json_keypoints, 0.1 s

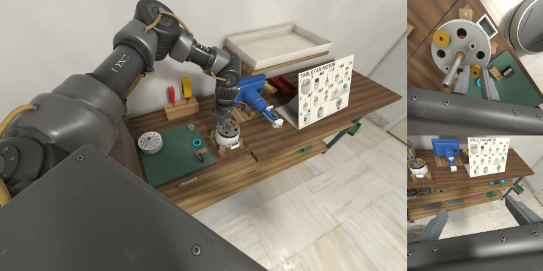R 450 -378 441, 72 42 -56, 66 -66 36, 110. L 575 244 144, 0 0 -100, -100 -5 0, 21. Base. Head 33 52. Camera 113 42 713, 52 33 -79, 54 -84 0
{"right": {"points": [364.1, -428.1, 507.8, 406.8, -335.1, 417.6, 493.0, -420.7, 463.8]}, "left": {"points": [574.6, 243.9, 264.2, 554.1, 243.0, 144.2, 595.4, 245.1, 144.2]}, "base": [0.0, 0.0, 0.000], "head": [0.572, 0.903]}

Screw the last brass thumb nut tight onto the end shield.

{"right": {"points": [364.1, -428.9, 507.5, 406.9, -335.9, 417.3, 493.1, -421.5, 463.4]}, "left": {"points": [574.1, 242.2, 264.3, 565.5, 247.2, 144.2, 583.3, 237.5, 144.3]}, "base": [0.1, 0.0, 0.000]}
